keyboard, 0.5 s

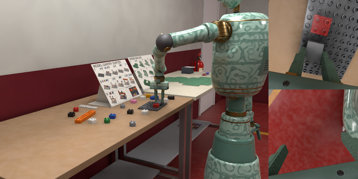R 872 763 1928, 29 96 -7, -84 21 -51, 110. L 156 403 1719, 1 100 -1, -91 1 41, 30. Base. Camera 1301, 0 19 98, 100 1 0

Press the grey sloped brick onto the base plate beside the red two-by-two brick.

L> f15 x12
